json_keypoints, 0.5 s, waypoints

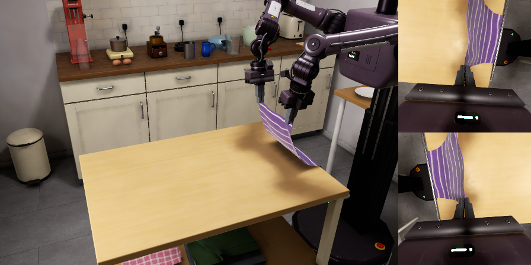R 534 -90 1054, 1 22 -98, 100 0 1, 2. L 535 113 1054, 1 -22 -98, -100 1 -1, 2. Base. Camera 1258 1029 1597, -33 -82 -47, -93 38 0
{"right": {"points": [533.1, -116.9, 1170.6, 522.9, -90.4, 1053.5, 544.9, -90.5, 1053.6]}, "left": {"points": [533.9, 139.3, 1170.8, 523.8, 113.4, 1053.5, 545.7, 113.3, 1053.7]}, "base": [0.0, 0.0, 0.000]}

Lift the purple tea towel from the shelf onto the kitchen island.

{"right": {"points": [567.0, -115.9, 1135.9, 557.9, -90.6, 1018.3, 582.9, -90.6, 1019.0]}, "left": {"points": [567.4, 138.4, 1136.1, 560.6, 113.3, 1018.5, 580.6, 113.1, 1019.1]}, "base": [-0.1, 0.1, 0.000]}
